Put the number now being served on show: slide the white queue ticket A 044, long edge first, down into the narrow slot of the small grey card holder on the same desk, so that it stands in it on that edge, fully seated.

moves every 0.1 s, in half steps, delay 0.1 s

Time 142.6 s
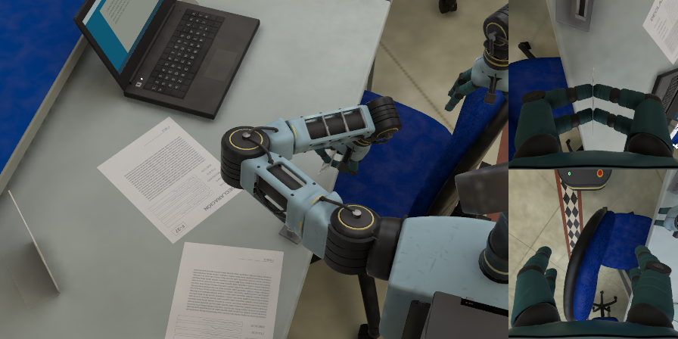C555 R602823512500600500405500531112t519434631i519566631m481566631r481434631e646768449 L527880521462591518417458538000t519506608i519494608m481494607r481506607e479816474

L455472412477518461500
L454480409477518461500
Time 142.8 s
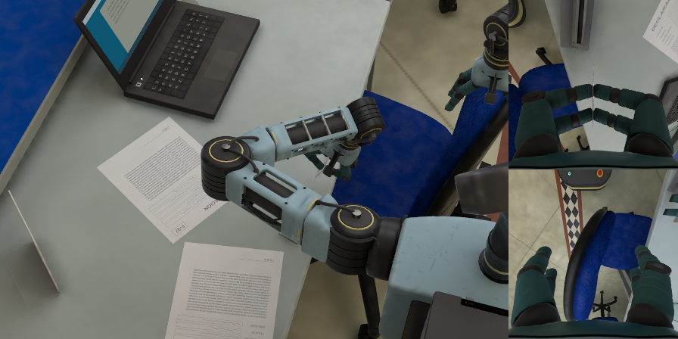C555 R602824512500600500405500531112t519434631i519566631m481566631r481434631e646768449 L524877514473595515416469544000t519506608i519494608m481494608r481506608e472813464

L454488409477516463500
L458502415480514468500
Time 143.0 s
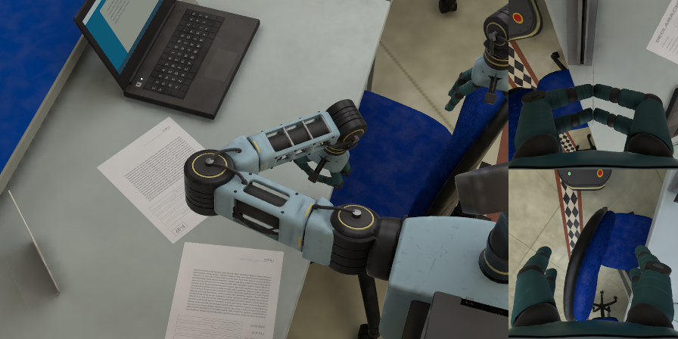C555 R602823512500600500405500531112t519434631i519566631m481566631r481434631e646768449 L520876506485598510416482550000t519506608i519494608m481494608r481506608e466809454

L465514422482512475500
L474526441488508482500
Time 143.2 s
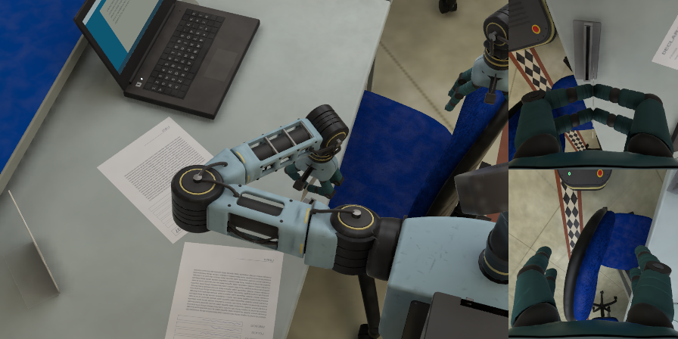C555 R602823512500600500405500531112t519434631i519566631m481566631r481434631e646768449 L517876499494600505417492555000t519506608i519494608m481494608r481506608e464806445

L483532462
L491526479
